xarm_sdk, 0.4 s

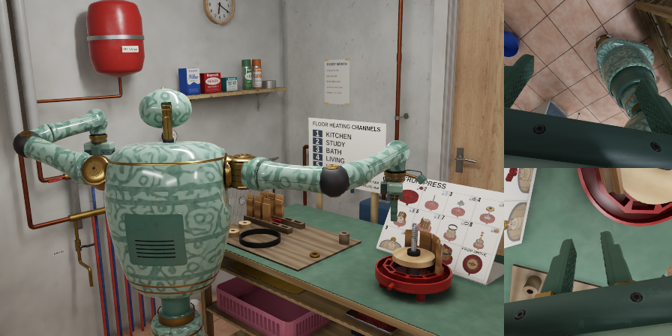R 113 -732 194, 0 0 -100, -99 15 -1, 28. L 360 376 295, 0 0 -100, 0 -100 0, 110. Base. Camera -1484 -454 714, 97 12 -21, 11 -99 -3
right.set_servo_cartesian([113.1, -732.4, 193.9, -179.7, 0.0, -98.9])
right.set_gripper_position(217)
left.set_servo_cartesian([360.5, 376.1, 295.3, -180.0, 0.0, 0.1])
left.set_gripper_position(850)
base.move(0.0, 0.0, 0.0)

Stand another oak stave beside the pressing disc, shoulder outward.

right.set_servo_cartesian([180.3, -658.3, 187.9, -180.0, 0.4, -104.8])
left.set_servo_cartesian([360.9, 375.9, 295.3, -180.0, 0.0, 0.1])
base.move(0.1, 0.1, 0.0)
